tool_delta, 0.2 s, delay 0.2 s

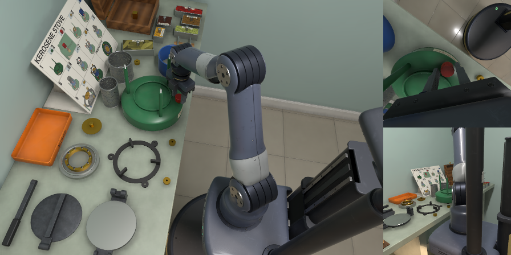R 36 937 744, 0 100 0, 69 0 -73, 40. Base. Camera 1035, 8 84 54, 100 -9 0

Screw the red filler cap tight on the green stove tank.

R501500500500500393498 B500500500
